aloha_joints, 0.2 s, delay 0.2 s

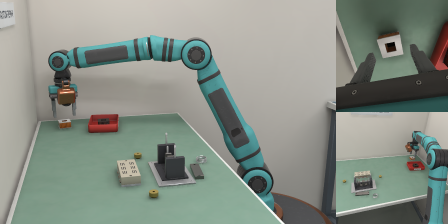R joints 10 21 76 0 82 -115, 860 -143 920, 0 0 -100, -97 -26 0, 68. Camera 650 1530 1359, -13 -96 -26, -99 14 0
[0.177, 0.372, 1.334, 0.002, 1.427, -2.013, 0.62]

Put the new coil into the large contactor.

[0.180, 0.382, 1.369, 0.002, 1.382, -2.015, 0.62]
